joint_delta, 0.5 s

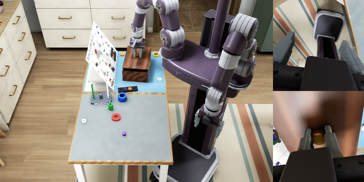R joints 111 23 64 74 -1 19 40, -62 -509 955, 0 1 -100, -50 87 1, 27. L joints 1 29 -10 140 0 21 -1, 350 192 1118, 0 0 -100, 0 -100 0, 94. Torso joints 881. Base. Camera 1207 443 2190, -57 -43 -70, -60 80 0

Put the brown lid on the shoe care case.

R502516498490505501498474 L499500500500499500502500 B500500500
